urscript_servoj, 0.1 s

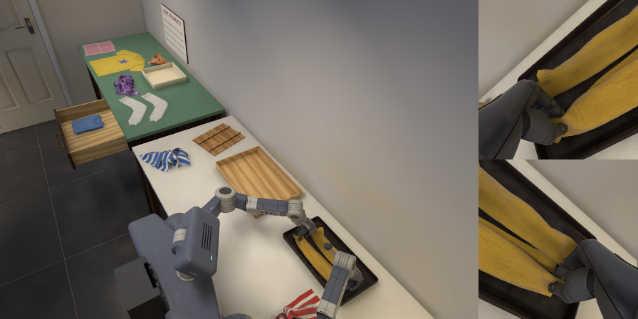R joints 18 64 -53 64 37 -86 30, 631 -130 836, -22 0 -98, 98 0 -22, 0, tips 14 34 126, 19 48 125, 5 50 126, -13 47 122, -28 49 109. L joints 25 80 -83 66 61 -74 42, 625 130 835, -22 0 -98, -98 0 22, 0, tips 13 -35 125, 23 -48 125, 3 -50 126, -13 -47 122, -28 -49 109. Torso joints 484. Base. Camera -109 -542 2159, 38 65 -66, 87 -50 0
servoj([0.3058, 1.1247, -0.9283, 1.1161, 0.6423, -1.5010, 0.5186]) # right
rq_move(254) # right
set_thumb([0.014, 0.034, 0.126]) # right
set_index([0.019, 0.048, 0.125]) # right
set_middle([0.005, 0.050, 0.126]) # right
set_ring([-0.013, 0.047, 0.122]) # right
set_little([-0.028, 0.049, 0.109]) # right
servoj([0.4317, 1.3902, -1.4426, 1.1461, 1.0697, -1.2890, 0.7320]) # left
rq_move(255) # left
set_thumb([0.013, -0.035, 0.125]) # left
set_index([0.023, -0.048, 0.125]) # left
set_middle([0.003, -0.050, 0.126]) # left
set_ring([-0.013, -0.047, 0.122]) # left
set_little([-0.028, -0.049, 0.109]) # left
set_torso([0.484])
set_base([0.000, 0.000, 0.0000])

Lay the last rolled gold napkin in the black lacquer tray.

servoj([0.2958, 1.1292, -0.9247, 1.0853, 0.6424, -1.4824, 0.5092]) # right
rq_move(255) # right
set_thumb([0.017, 0.058, 0.117]) # right
set_index([0.019, 0.037, 0.121]) # right
set_middle([0.005, 0.044, 0.123]) # right
servoj([0.4230, 1.3880, -1.4415, 1.1260, 1.0689, -1.2821, 0.7221]) # left
set_thumb([0.016, -0.055, 0.118]) # left
set_index([0.020, -0.038, 0.121]) # left
set_middle([0.004, -0.043, 0.123]) # left
set_base([0.000, 0.000, -0.0002])
